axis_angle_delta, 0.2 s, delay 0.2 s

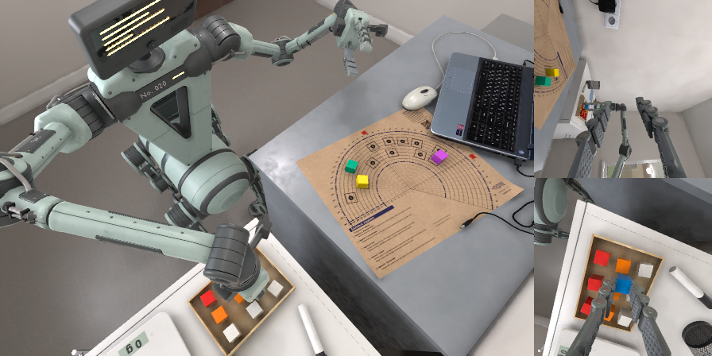R 638 -133 56, 0 0 -100, 99 15 0, 24. L 447 362 220, 72 -68 13, 12 30 95, 50. Camera 768 -135 663, -43 27 -86, 64 76 -8

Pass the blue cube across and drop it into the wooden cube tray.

right position: 0.0 0.0 -2.4; rotation: 0.57 -0.58 0.58 0.1; gripper: 0.0
left position: 0.0 0.0 0.1
